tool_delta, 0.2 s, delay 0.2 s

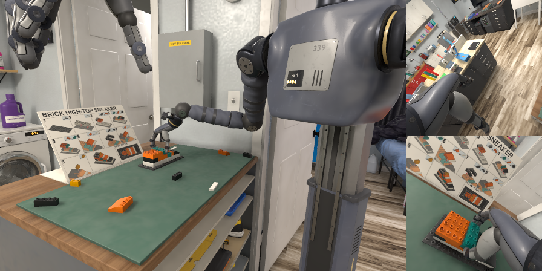R -200 293 1056, -8 100 -5, -85 -5 53, 60, tips 15 8 124, 24 83 126, 6 83 126, -10 43 57, -22 42 51. L -125 -27 275, 0 100 0, 84 0 55, 96, tips 15 12 123, 21 -106 124, 4 -106 125, -13 -107 122, -28 -104 102. Base. Camera 371, 0 21 98, 100 -2 0

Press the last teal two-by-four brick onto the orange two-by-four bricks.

R503502503504494500485t500505500i500498500m500497500r500499503l501499503 L500500500 B500500500
